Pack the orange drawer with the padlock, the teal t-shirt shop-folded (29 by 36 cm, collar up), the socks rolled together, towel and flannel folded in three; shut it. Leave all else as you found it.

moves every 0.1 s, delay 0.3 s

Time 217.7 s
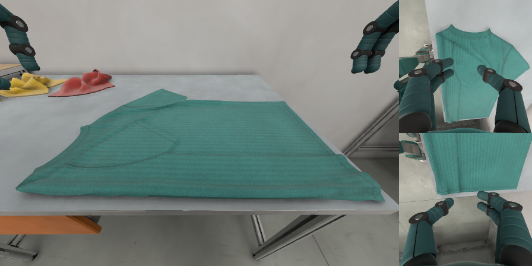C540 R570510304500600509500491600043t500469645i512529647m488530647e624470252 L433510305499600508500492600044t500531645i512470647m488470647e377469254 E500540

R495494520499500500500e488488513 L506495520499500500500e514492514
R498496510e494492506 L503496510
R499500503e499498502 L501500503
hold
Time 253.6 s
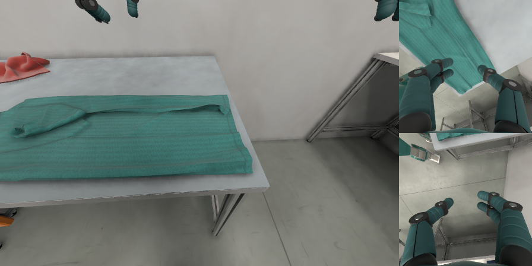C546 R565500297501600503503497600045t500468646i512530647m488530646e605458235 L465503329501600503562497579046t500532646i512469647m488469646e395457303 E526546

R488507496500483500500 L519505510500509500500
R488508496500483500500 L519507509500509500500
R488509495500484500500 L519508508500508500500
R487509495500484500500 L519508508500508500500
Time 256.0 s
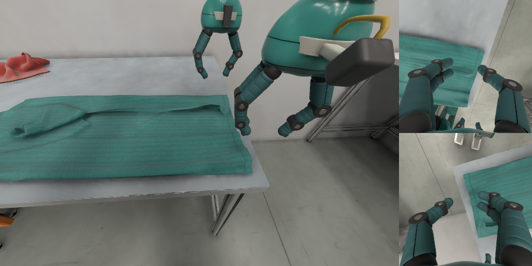C546 R526540286494600500400494507046t500468646i512531647m488531646e591481244 L515540341494600499599506511046t500532646i512469647m488469646e449477312 E526546

R496507499501496501500 L504508499
hold
R500500500500500500500
hold
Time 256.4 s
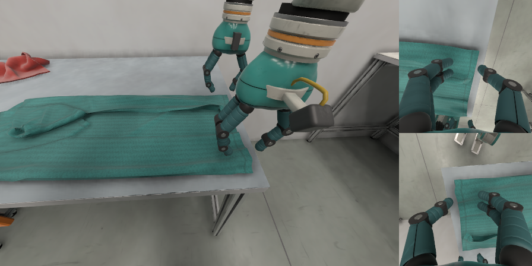C546 R521546285492600500400492494046t500468646i512531647m488531646e588485245 L518546340492600499600508505046t500532646i512469647m488469646e455480310 E526546

hold
R501503499 L501503500
R501505499 L501505499
R501506499 L501507499
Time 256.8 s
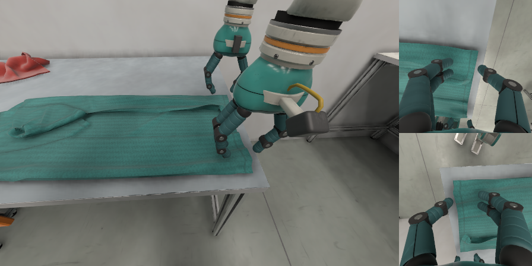C546 R521546285492600500400492494046t500468646i512531647m488531646e588485245 L518546340492600499600508505046t500532646i512469647m488469646e455480310 E526546

R501506499 L501506500
R501507499 L501506499
R501506499 L501506499
R501506499 L501507499
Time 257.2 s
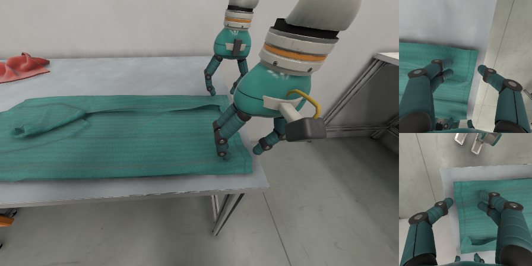C546 R522548284492600500400492494046t500468646i512531647m488531646e588486244 L519549340492600499600508505046t500532646i512469647m488469646e456481310 E526546

R501506499 L501506499
L501504499
hold
hold
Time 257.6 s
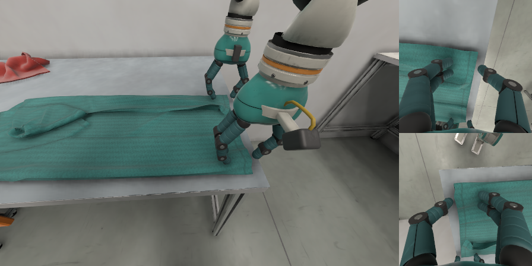C546 R522552284492600500400492494046t500468646i512531647m488531646e589488243 L519552340492600499600508505046t500532646i512469647m488469646e456482309 E526546

hold
R500501500 L500501500
R500502500 L500502500
R500503499 L500503500
R500503500 L500503500
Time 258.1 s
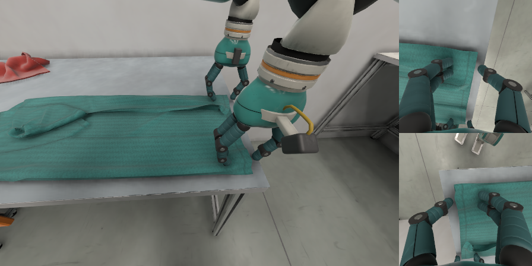C546 R522552284492600500400492494046t500468646i512531647m488531646e589488243 L519552340492600499600508505046t500532646i512469647m488469646e456483309 E526546

R499503500 L500503500
R499503500 L500503500
R500503500 L499503500
R500503500 L499503501
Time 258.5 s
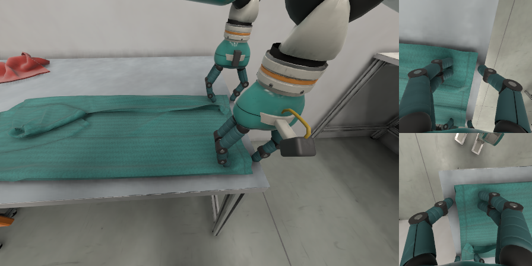C546 R522553283492600500400492494046t500468646i512531647m488531646e588488243 L519554339492600499600508505046t500532646i512469647m488469646e457483309 E526546

R499504500 L500503501
L500503500
R500503500 L500504500
Lt500501500
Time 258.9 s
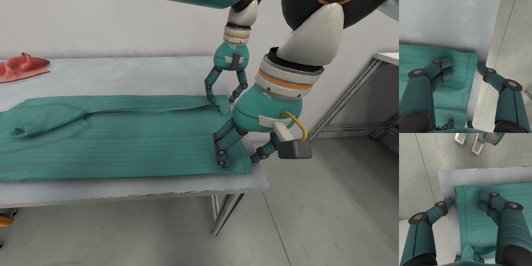C546 R522554284493600500400493494046t500468645i512531647m488531646e588489243 L519555340492600500600508505045t500531645i512469647m488469646e457484309 E526546

Rm500501500
L499503500t500502501m500500501
hold
Lt500503501
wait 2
R499502500t500505500i500495500m500495500 L499503500t500496501i500505500m500506500
R498502500 L497502500t500496500
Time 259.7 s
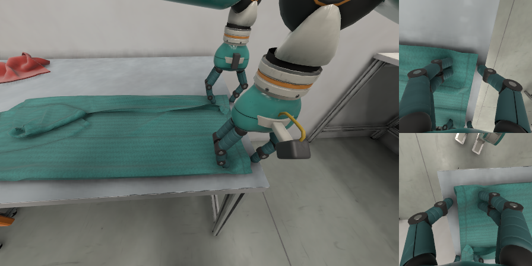C546 R522554284493600500400493494046t500468645i512531647m488531646e588489243 L519555340492600500600508505045t500531645i512469647m488469647e457484309 E526546

R497502500i500495500 L496502500t500495500i500505500
R497502500t500505500i500495500m500495500 L495502500t500494500i500505500m500506500
R497502500t500505500i500495500m500495500 L496502500i500505500m500506500
R496502500t500505500i500495500 L496502500t500495500i500505500m500505500
R497502500t500505500i500495500m500496500 L496502500t500495500i500505500m500506500
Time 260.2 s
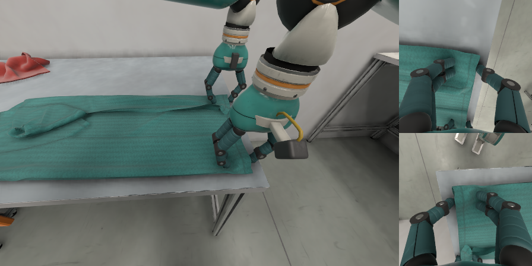C546 R521554284493600500400493494037t500471645i512526647m488526646e587489244 L518555340492600500600508505035t500527645i512475646m488475647e455484309 E526546

R497502500t500505500i500495500m500496500 L496503500t500495500i500505500m500506500
R497502500t500505500i500495500m500496500 L496503500t500495500i500504500m500505500
R497503500t500505500i500495500m500496500 L496503500t500494500i500504500m500505500
R497503500t500505500i500495500m500496500 L496503500t500494500i500504500m500505500
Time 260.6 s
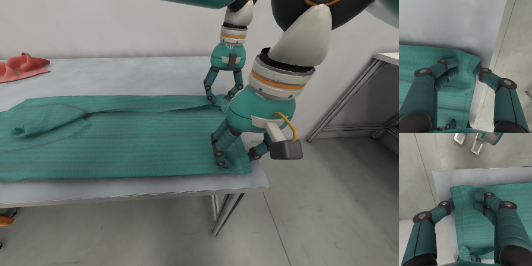C546 R520554284492600500400492494025t500478645i512520647m488520646e586489244 L517555340492600500600508505023t500521646i512481646m488481647e454484309 E526546

R497503500t500504500i500495500m500496501 L497503500t500494500i500504501m500505500
R497503500t500505500i500495500m500497501 L497503500t500494500i500504501m500505500
R497503500t500504500i500495500m500496501 L496503500t500494499i500504500m500505500
R497503500t500505500i500495500m500496500 L496504500t500494499i500505500m500505500
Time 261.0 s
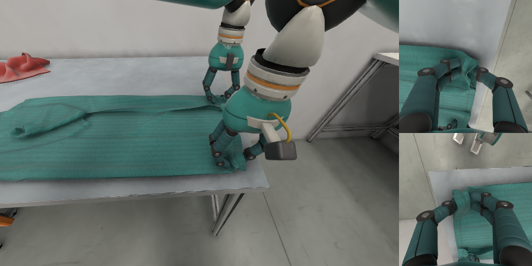C546 R518554283492600500400492494015t500483645i512514646m488515646e586490245 L515555340492600499600508505013t500515646i512486647m488486647e453484310 E526546

R497503500t500505500i500496500m500496500 L496504500t500494499i500505500m500505500
Rt500505500i500496501m500496501 L497503500i500505500m500505500
R500503500t500505500i500496501 Lt500499499i500505500m500505500
Rt500506500i500496501m500496501 Lt500499499i500506500m500505500
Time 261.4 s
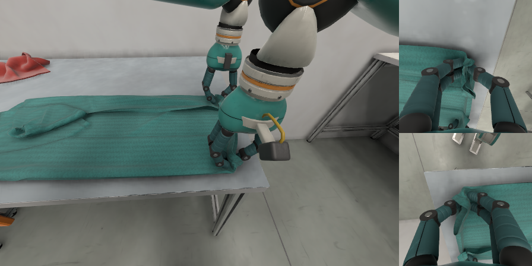C546 R517554283492600500400492494005t500487646i512509646m488509646e585490245 L514555340492600500600508505004t500512646i512490647m488490647e451484310 E526546

Rt500502499i500494500m500495500 Li500506500m500501500
Ri500498500m500494500 Li500504499
Rt500504498i500497499m500498499 Lt500487495i500509496m500509497
Rt500515494i500491496m500492496 Lt500478489i500516491m500516492
